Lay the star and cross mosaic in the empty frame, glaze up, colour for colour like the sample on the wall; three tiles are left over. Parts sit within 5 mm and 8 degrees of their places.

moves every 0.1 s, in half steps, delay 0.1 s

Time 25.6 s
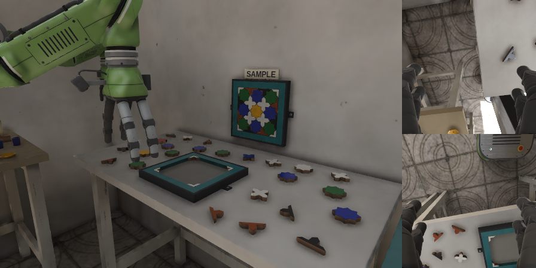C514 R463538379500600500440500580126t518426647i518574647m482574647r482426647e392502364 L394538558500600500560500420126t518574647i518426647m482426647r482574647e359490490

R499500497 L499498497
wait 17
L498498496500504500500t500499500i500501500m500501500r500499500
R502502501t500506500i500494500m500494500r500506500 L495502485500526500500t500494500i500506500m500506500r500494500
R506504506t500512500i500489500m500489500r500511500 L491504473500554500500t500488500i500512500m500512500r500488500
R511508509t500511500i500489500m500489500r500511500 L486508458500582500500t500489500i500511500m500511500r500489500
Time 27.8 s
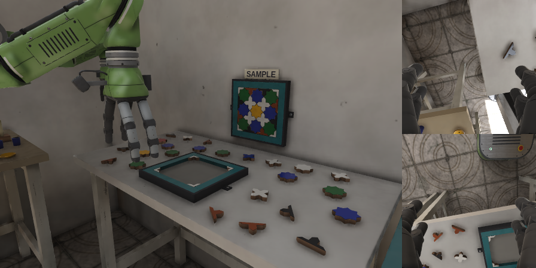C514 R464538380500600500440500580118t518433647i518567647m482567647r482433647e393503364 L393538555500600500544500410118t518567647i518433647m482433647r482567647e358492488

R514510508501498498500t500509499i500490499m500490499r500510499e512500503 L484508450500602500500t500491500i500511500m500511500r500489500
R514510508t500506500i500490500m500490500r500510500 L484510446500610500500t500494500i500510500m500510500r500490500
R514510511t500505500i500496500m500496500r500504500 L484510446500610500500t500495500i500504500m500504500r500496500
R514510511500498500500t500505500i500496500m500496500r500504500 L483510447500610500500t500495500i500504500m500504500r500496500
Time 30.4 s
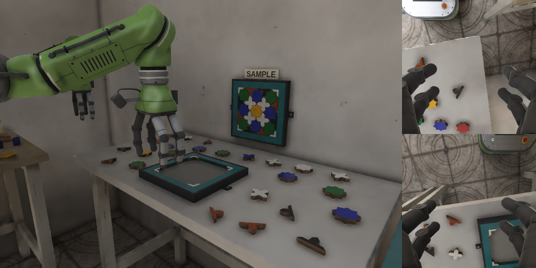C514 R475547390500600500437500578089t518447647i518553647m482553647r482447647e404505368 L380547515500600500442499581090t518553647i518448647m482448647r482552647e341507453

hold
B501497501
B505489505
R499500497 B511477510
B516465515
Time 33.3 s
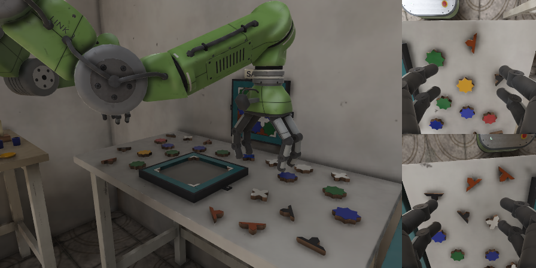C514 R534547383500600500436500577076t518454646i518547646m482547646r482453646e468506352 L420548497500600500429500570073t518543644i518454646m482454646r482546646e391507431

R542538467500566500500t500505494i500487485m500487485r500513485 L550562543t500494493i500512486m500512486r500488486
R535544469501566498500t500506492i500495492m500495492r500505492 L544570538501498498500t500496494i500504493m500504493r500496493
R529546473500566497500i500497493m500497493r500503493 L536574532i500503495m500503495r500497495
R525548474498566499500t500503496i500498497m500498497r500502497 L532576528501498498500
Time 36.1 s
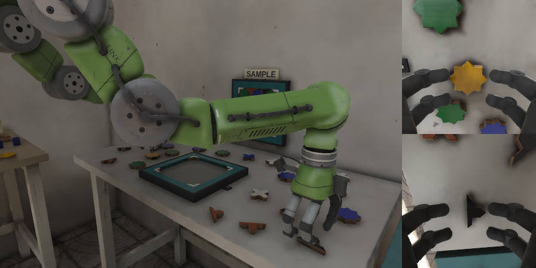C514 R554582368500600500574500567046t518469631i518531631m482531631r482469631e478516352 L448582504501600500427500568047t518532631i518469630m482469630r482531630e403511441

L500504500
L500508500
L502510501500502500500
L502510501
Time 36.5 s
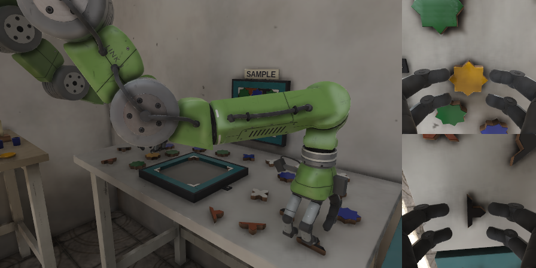C514 R554582368500600500574500567046t518469631i518531631m482531631r482469631e478516352 L449584504501600500427501568047t518532631i518469630m482469630r482531630e403511442

L502510501
L501510498
L501510498
L500510500
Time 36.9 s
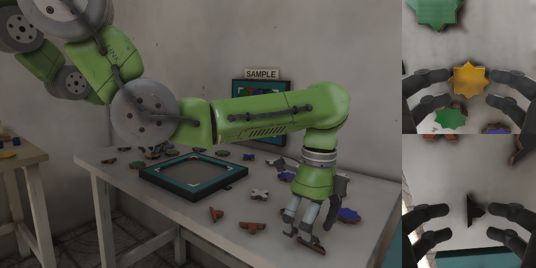C514 R554582368500600500574500567046t518469631i518531631m482531631r482469631e478516352 L449586504500600500427500569047t518532631i518469630m482469630r482531630e404511442

L500510500500500500500
L497510500
L496508499
hold
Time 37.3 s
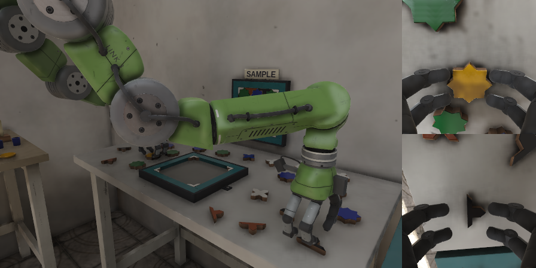C514 R554582368500600500574500567046t518469631i518531631m482531631r482469631e478516352 L449588504500600500427500569047t518532631i518469630m482469630r482531630e404511443

L498500499
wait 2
R500504497t500502500i500497500m500497500r500503500 L498500499t500498500i500502500m500502500r500498500
R501510496t500507500i500491500m500491500r500509500 Lt500496500i500505500m500505500r500495500
R501508496t500510500i500488500m500488500r500512500 L498500499
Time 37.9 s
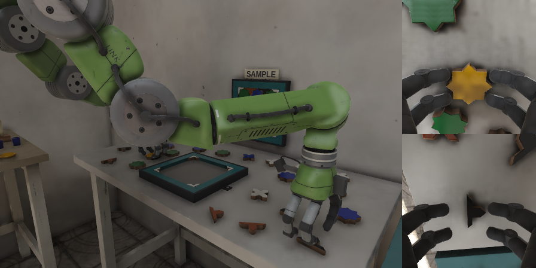C514 R554582368500600500574500567044t518470631i518530631m482530631r482470631e478516352 L449589504500600500427500569045t518531631i518470630m482470630r482530630e404511443

Rt500512500i500489500m500489500r500511500 Lt500494500i500505500m500505500r500495500
Ri500495500m500495500r500505500 Lt500496498i500505498m500505498r500495498
Rt500496499i500497499m500497499r500502499 Lt500497499
Rt500501496i500489494m500489494r500511494 L498498499
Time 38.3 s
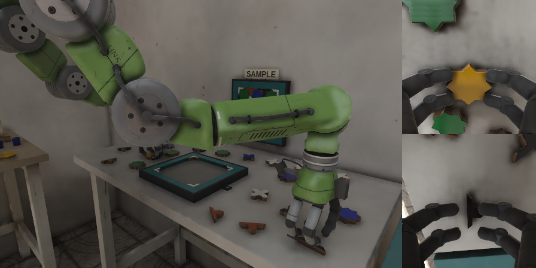C514 R554583367500600500574500567020t518482631i518519631m482519631r482481631e478516352 L449588504500600500427500569038t518527630i518473630m482473630r482527630e404511443

Rt500501500i500498500m500498500r500502500 L498496499
Rt500504501 L498494499t500497499i500505499m500505499r500495499
Rt500504499i500496499m500496499r500504499 L498492499t500496498i500506498m500506498r500494498
Rt500502500i500502501m500502501r500498501 L498490499i500507498m500507498r500493498
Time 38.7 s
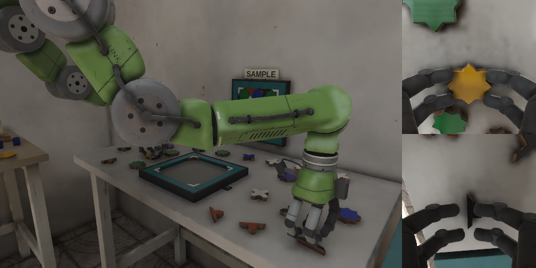C514 R554583368500600500574500567015t518483630i518514630m482514630r482486630e478516352 L449588504500600500427500569038t518527630i518473630m482474630r482526630e404511443

L498486499t500495498i500508497m500508497r500492497
L498480499i500509497m500509497
L502472494t500494497i500510496m500510496r500491496
L517462478t500493497r500490496
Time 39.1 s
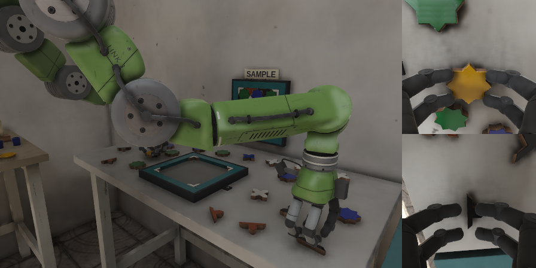C514 R554583367500600500574500567016t518484630i518516630m482516630r482484630e478516352 L449584504500600500427500569038t518527630i518474630m482474630r482527630e404511442

L534454458i500511496m500511496r500489496
L550460440t500492497i500512495m500512495r500488495
L561472431i500513495m500513495r500487495
L564488426t500491496i500514494m500514494r500486494
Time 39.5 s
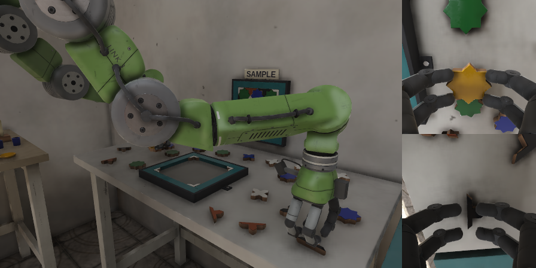C514 R554583367500600500574500567016t518484630i518516630m482516630r482484630e478516352 L458576494500600500427500569038t518527630i518474630m482474630r482527630e405510437

L566496425
L564498423t500490495i500516493m500516493r500485493
L564498423t500489495r500484493
L566500425e530498487
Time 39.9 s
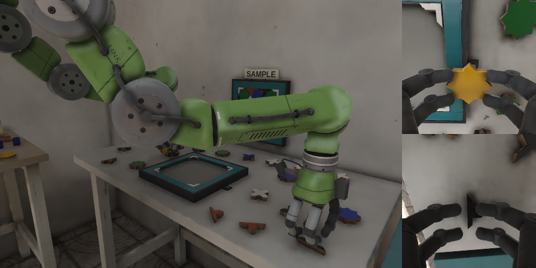C514 R554583367500600500574500567016t518484630i518516630m482516630r482484630e478516352 L472575478500600500427500569038t518527630i518474630m482474630r482527630e410509433

L564500426e535498488
L559506429e535496488
Re503492500 L554510435e533494489
L539516452
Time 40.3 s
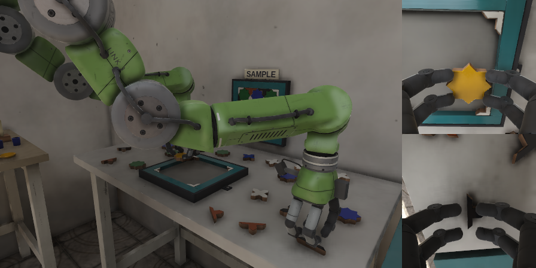C514 R554583367500600500574500567016t518484630i518516630m482516630r482484630e478517352 L486577463500600500427500569038t518527630i518474630m482474630r482526630e417509430

L526518470
L510514485
L502504494
hold
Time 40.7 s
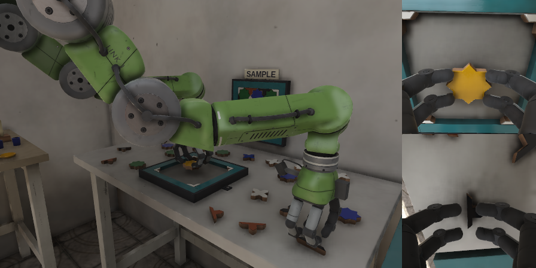C514 R554583367500600500574500567016t518484630i518516630m482516630r482484630e478516352 L491580457500600500427500569038t518527630i518474630m482474630r482526630e419508429

hold
L497498500500498500500
hold
R498500499 L499498502500500500500
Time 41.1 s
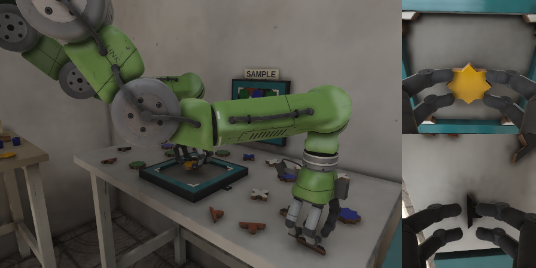C514 R554583367500600500574500567016t518484630i518516630m482516630r482484630e478516352 L491580457500600500427500568038t518527630i518474630m482474630r482526630e420508429

R498504499 L499502502
R499508502 L499506504
R499510502 L499506504
R500510500 L500504503
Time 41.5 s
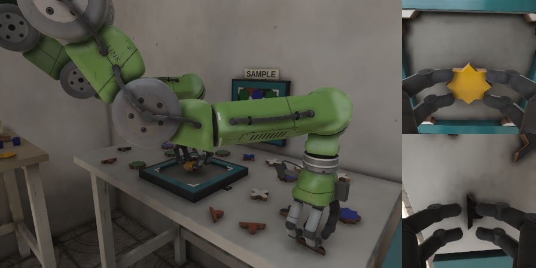C514 R554585367500600500574500567016t518484630i518516630m482516630r482484630e479516352 L491581458500600500427500568038t518527630i518474630m482474630r482526630e420508430

R500508500 L502506501
R497508500 L500510500
R497508500 L497510500
R497508500 L496510499
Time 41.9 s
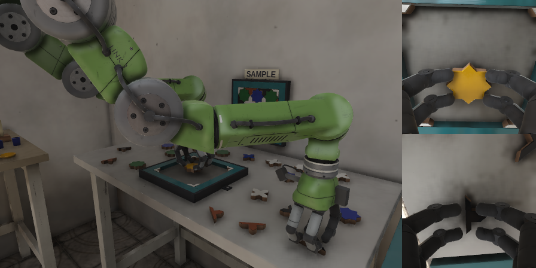C514 R555587368500600500574500567016t518484630i518516630m482516630r482484630e479516352 L492583458500600500427500568038t518527630i518474630m482474630r482526630e421508430

R497506500 L497510500
L497506500
hold
hold
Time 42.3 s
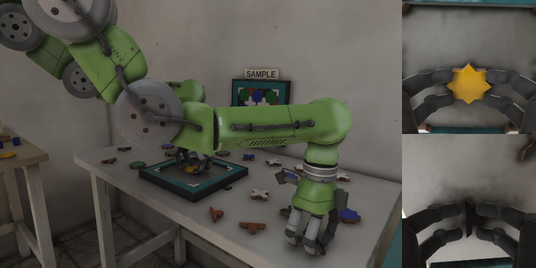C514 R555588368500600500574500567016t518484630i518516630m482516630r482484630e479516352 L492585458500600500427500568037t518527630i518474630m482474630r482526630e421508430

R498498499t500505500i500495500m500495500r500505500 Lt500494498i500509497m500509497r500491497
R498500499 Lt500499500i500501500m500501500r500499500
Ri500495500m500495500r500505500 Lt500501500i500499500m500499500r500501500
Rt500503500i500495500m500495500r500505500 Lt500502500i500498500m500498500r500502500
Ri500495500m500495500r500505500 L496488502t500503500i500497500m500497500r500503500
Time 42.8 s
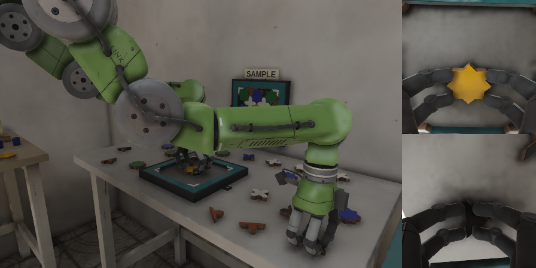C514 R555589367500600500574500567006t518489630i518511631m482511631r482489631e479516352 L492585458500600500427500568039t518528631i518473630m482473630r482527630e421508430

Rt500503500i500495500m500498500r500502500 L493478508t500504500i500496500m500496500r500504500
Rt500500499i500497498m500497498r500503498 L483466528500498500500
R497498500t500503497i500494495m500493495r500507495 L474460549500496500500
R496488502t500502498i500495496m500494496r500506496 L465464570500492500500
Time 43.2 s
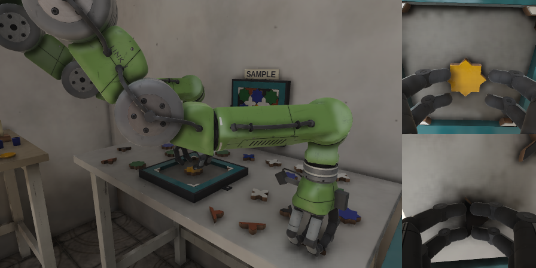C514 R555589367500600500574500567003t518489630i518509630m482509630r482490630e479516352 L489578464500600500426500567046t518532631i518469630m482469630r482531630e419508431

R492476506500496500500i500497498m500496498 L460476582500492500500
R483456520500486500500i500496498m500495498 L456490589500492500500
R470442537500472500500i500495497m500494497r500507496 L456496589502490501500
R454446558500458500500t500503498i500494496m500493496 L455498588502490501500
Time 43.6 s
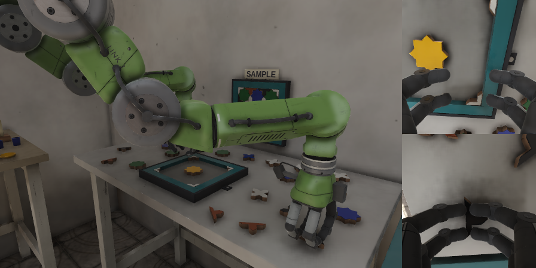C514 R553582370500600500569500572003t518490630i518509630m482509630r482490630e476516352 L482576479500600500422501563047t518532631i518469630m482469630r482531630e417507438

R441462573500448500500i500493496r500508495 L455498588500490500500
R436480582499444502500t500504497m500492495r500509494 L455502588500490500500
R435492584499442502500i500492495m500491495r500510494 L458506588503490500500
R435498584502442501500 L461518578503492500500
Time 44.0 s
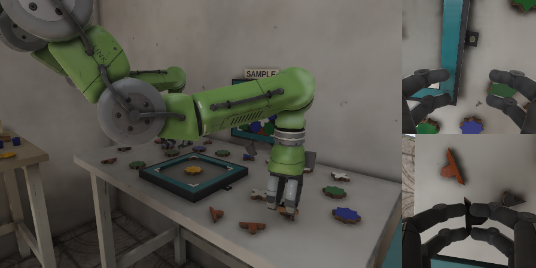C514 R539575388500600499533501595003t518490629i518509630m482509630r482490630e470516354 L472576501500600499417500556047t518532631i518469630m482469630r482531630e417504447

R436500582502444501500 L466528566502492501500
R436500582502444501500 L476534546500494500500
R435500584502444501500 L486532525501496498500
R435500584502444501500 L493520508
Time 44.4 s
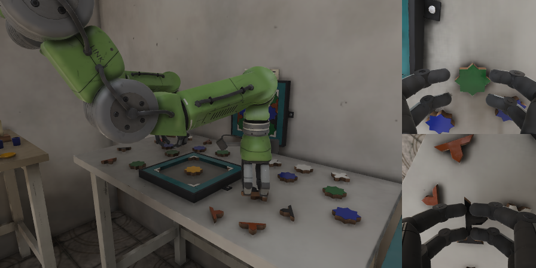C514 R527576404500600499497501600003t518490629i518509630m482509630r482490630e466516356 L467582511500600499415501553047t518532631i518469630m482469630r482531630e418501455

R436498582502444501500
R438498584502444501500
R439500582502444501500
R440504578502446501500
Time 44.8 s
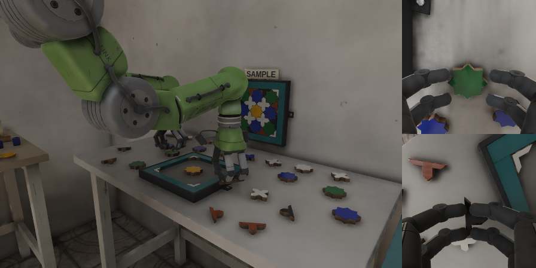C514 R514576422500600499457501590003t518490629i518509630m482509630r482490630e466515362 L467584512500600500415500553047t518532631i518469630m482469630r482531630e418502455

R445510569502452501500
R460518552502462501500
R474520536502472501500 L498498499
R486514517503484500500
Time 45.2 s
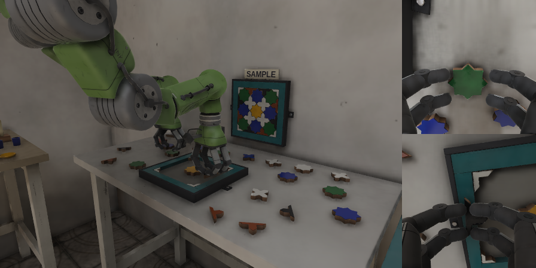C514 R504579435500600499430501572003t518490629i518509630m482509630r482490630e467515368 L467584512500600500415500553047t518532631i518469630m482469630r482531630e418502455

hold
hold
R500498497502502501500
hold
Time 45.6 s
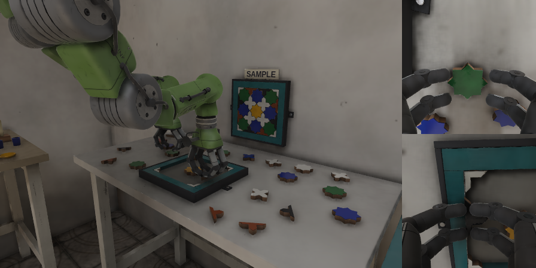C514 R503580437501600500427501568003t518490629i518509630m482509630r482490630e467515368 L467584512500600500415500553047t518532631i518469630m482469630r482531630e418502455

hold
R500500500 L502502501
R500502503 L503506503
R500504503 L506508502500498500500
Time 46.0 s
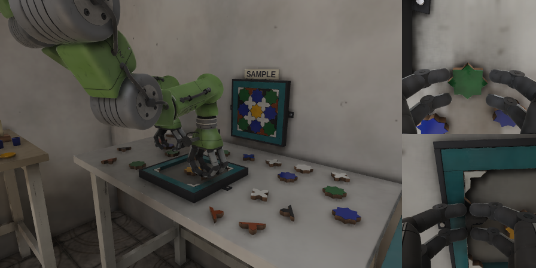C514 R503580437500600500427500569003t518490629i518509630m482509630r482490630e467515368 L467585512500600500415501553047t518532631i518469630m482469630r482531630e418501456

R500504503500498500500 L506506502
R500508500 L503508500
R498510499 L498508499
R498512496 L497508497
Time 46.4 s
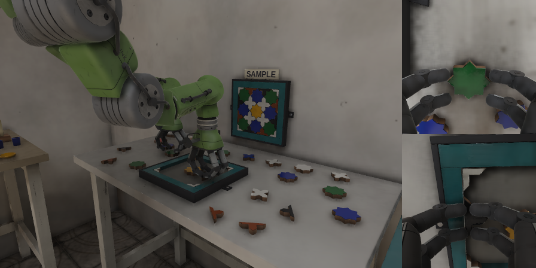C514 R503582438500600500427500568003t518490629i518509630m482509630r482490630e467515369 L468587513500600500415501552047t518532631i518469630m482469630r482531630e420500457

R500510497 L498504499
R501508496t500504498r500511493 L500504497
R500504497
hold
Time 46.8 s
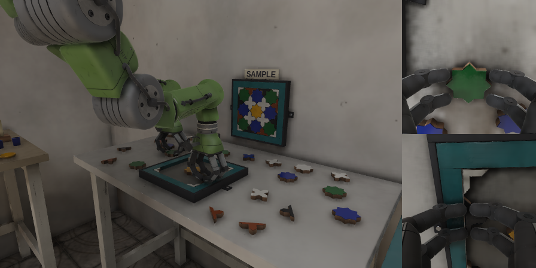C514 R503584437500600500427500568003t518490630i518509630m482509630r482490630e467515369 L468588513500600500414501552047t518532631i518469630m482469630r482531630e420499458

hold
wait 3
R501500498
hold
hold
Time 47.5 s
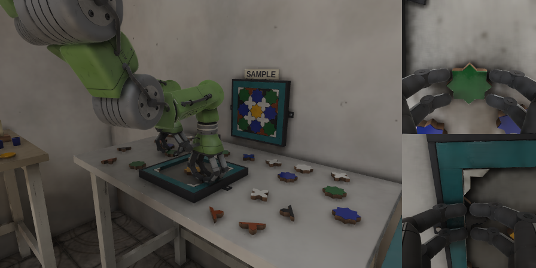C514 R503585437500600500427500568003t518490630i518509630m482509630r482490630e467515369 L468588513500600500414501552047t518532631i518469630m482469630r482531630e420500457

hold
Rt500502499i500496498m500495497r500506497 Lt500496500i500505500m500505500r500495500
Rt500499500i500499500m500499500r500501500 L497500497
Ri500501500m500501500r500499500 Lt500496500i500505500m500505500
R500498497t500498500i500502500m500502500r500498500 Li500502500m500502500
R503490497t500497500i500503500m500503500r500497500 Lt500497498i500505498m500505498r500495498
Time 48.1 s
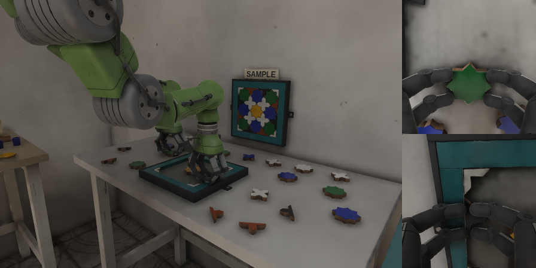C514 R503584437500600500427500568004t518489630i518509630m482509630r482490631e467515369 L468588513501600500414501552040t518528631i518473630m482473631r482528630e420500457

R508478494500502500500t500493500i500508500m500508500r500493500
R527464484500506500500i500509500m500508500r500493500 L498498499t500497499
R552458474500512500500t500495501 L498496499
R571468464500520500500t500498501r500497500 L500494497i500505499m500505499
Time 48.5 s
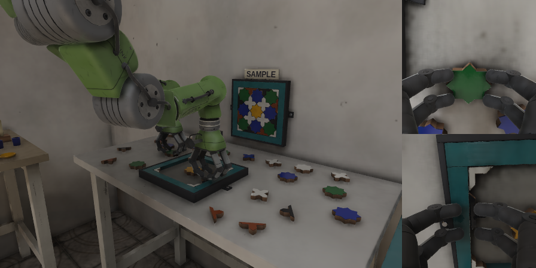C514 R507579435500600500429500570018t518482630i518517630m482517630r482483631e469514368 L468588513500600500415501552038t518527630i518473630m482473630r482527630e420500458

R584480459500524500500 L500490497t500496499i500506498m500506498r500495498
R589494456500524500500 L500488497m500507498r500494498
R589504456498524499500 L498484499502500501500t500495498i500507497r500493497
R581516459498524499500 L500478497t500494498i500508497m500508497r500492497
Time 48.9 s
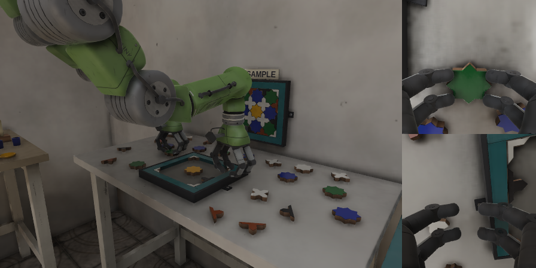C514 R525576427499600500441499581022t518481631i518519630m482519630r482481631e475513369 L468587513500600500415500552038t518527630i518474630m482474630r482527630e420500457

R568528464498522499500 L502472491i500509497m500509497r500491497
R547534477500518497500 L515462476500504500500t500493497i500510496m500510496r500490496
R526534485501512498500 L528454456500508500500i500511496m500511496r500489496
R509520492500506500500 L541458438500510500500t500492497m500512496r500488496
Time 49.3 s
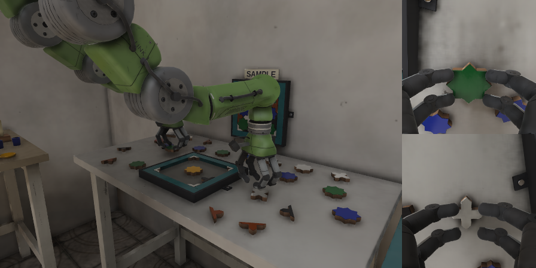C514 R538582421500600500454500589022t518481631i518519630m482519630r482481631e481512370 L470580510500600500415500553038t518527630i518474630m482474630r482527630e419501452

L550472427500512500500i500513495m500513495r500487495
L556488421497514500500t500491496i500514494m500514494
L556498421497516500500r500486494
L552506426500514500500t500490495i500515493m500515493r500485493
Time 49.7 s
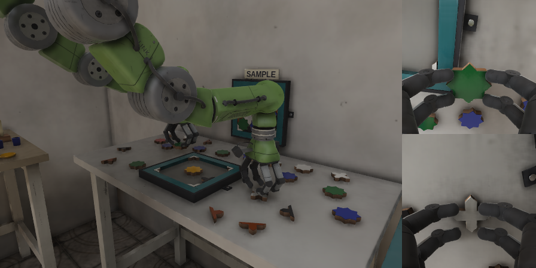C514 R539584420499600500456500590022t518481631i518519630m482519630r482481631e482512370 L481576494500600500421500561037t518527630i518474630m482474630r482526630e422502445

L547510434500512500500t500489495i500516493m500516493r500484493
L535516448498510499500
L522518466498508499500
L509514481
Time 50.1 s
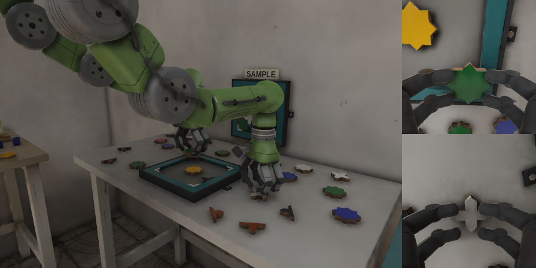C514 R539584420499600500455500590022t518481631i518519630m482519630r482481631e482512370 L491579481499600500427499568037t518527630i518474630m482473630r482526630e426502441

hold
hold
hold
hold
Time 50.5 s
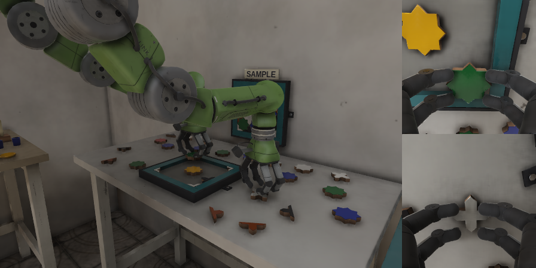C514 R539584420499600500455500590022t518481631i518519630m482519630r482481631e481512370 L491580481500600500427500568037t518527630i518474630m482473630r482526630e427502441

R498500499
R499504502 L497502497
R500506503501498498500 L497506497
R502508504 L497506497
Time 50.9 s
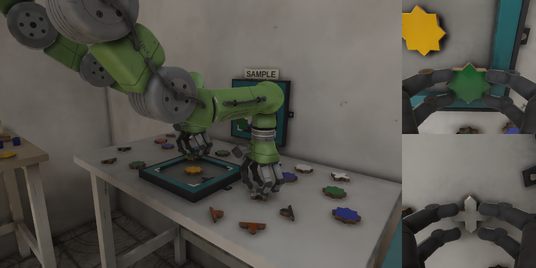C514 R539585421500600500455500589022t518481631i518519630m482519630r482481631e482512370 L491581480500600500427500568037t518527630i518474630m482473630r482526630e427502441

R500508503 L498506499
R499508502 L497508500
R497508500 L497510500
R498508499 L497510500
